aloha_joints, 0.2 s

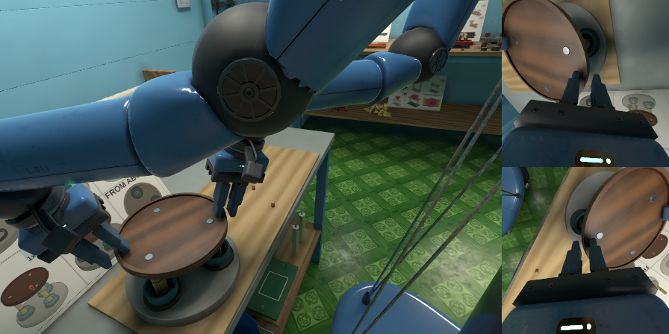R joints -47 17 78 -3 -75 90, 450 171 142, 26 22 -94, 63 70 34, 18. L joints 20 36 47 15 -97 -50, 570 330 142, -13 -33 -93, 47 81 -35, 24. Torso joints 774. Base. Camera 212 497 477, 40 -75 -53, -90 -43 -7
[0.348, 0.625, 0.825, 0.270, -1.695, -0.865, 0.26, -0.826, 0.291, 1.366, -0.048, -1.309, 1.576, 0.19, 0.774, 0.000, 0.000, 0.000]

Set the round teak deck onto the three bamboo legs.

[0.348, 0.624, 0.826, 0.270, -1.696, -0.864, 0.26, -0.826, 0.291, 1.365, -0.048, -1.307, 1.575, 0.27, 0.774, 0.000, 0.000, 0.000]
